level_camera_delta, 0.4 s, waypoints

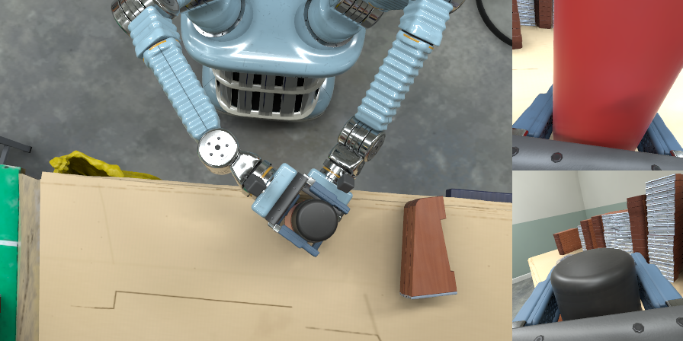R 120 903 -5, 80 -7 -59, -59 0 -81, 76. L 86 1085 -11, -56 14 -82, -83 0 56, 78. Camera 1139, 0 99 10, 100 0 0

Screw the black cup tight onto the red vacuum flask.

R495502496500532501490 L500500500500500499490
